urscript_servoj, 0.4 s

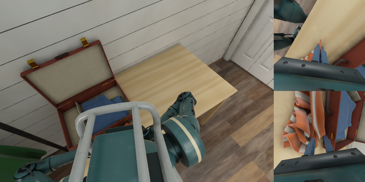R joints 49 42 -106 141 -3 -84 -5, 291 -75 94, 60 25 -76, 71 29 65, 29. L joints 63 43 -101 137 -126 86 35, 240 130 77, 1 1 -100, 89 46 1, 3. Torso joints 461. Base. Camera -13 -44 1006, 51 -18 -84, -46 -88 -9
servoj([0.8581, 0.7271, -1.8537, 2.4657, -0.0494, -1.4693, -0.0920]) # right
rq_move(188) # right
servoj([1.0912, 0.7483, -1.7691, 2.3861, -2.2002, 1.4969, 0.6078]) # left
rq_move(248) # left
set_torso([0.461])
set_base([0.000, 0.000, 0.0000])

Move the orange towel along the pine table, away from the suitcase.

servoj([0.8439, 0.7061, -1.8524, 2.3857, -0.0590, -1.4115, -0.0874]) # right
servoj([1.0909, 0.7481, -1.7688, 2.3864, -2.2005, 1.4974, 0.6103]) # left
rq_move(251) # left
set_base([0.000, 0.000, -0.0001])
